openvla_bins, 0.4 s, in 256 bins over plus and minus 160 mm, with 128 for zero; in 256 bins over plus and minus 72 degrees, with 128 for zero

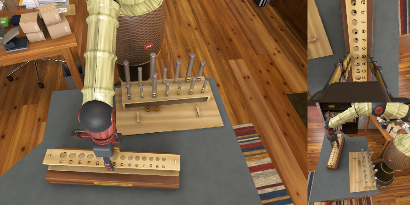R -144 192 757, -2 58 82, -4 82 -58, 53. Camera 860, 2 -59 -81

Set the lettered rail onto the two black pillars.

128 128 128 128 128 128 127
